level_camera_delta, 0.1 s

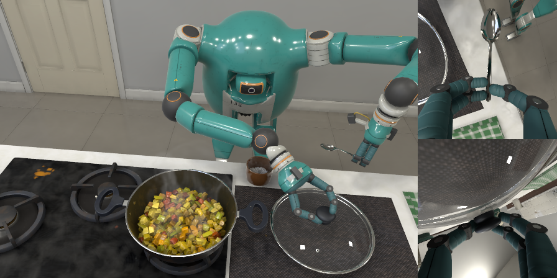R 289 683 553, 59 42 -69, 81 -37 47, 27, tips 0 -23 144, 12 27 146, -12 16 146. L 433 667 737, -13 99 7, 50 0 87, 2, tips 0 12 130, 12 -7 131, -12 -8 131. Camera 756, 0 63 78, 100 -1 0

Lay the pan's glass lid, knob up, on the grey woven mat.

R500512501500500500485t500530485i500473490m500476488 L500500500500500500498t500495497i500504498m500504498
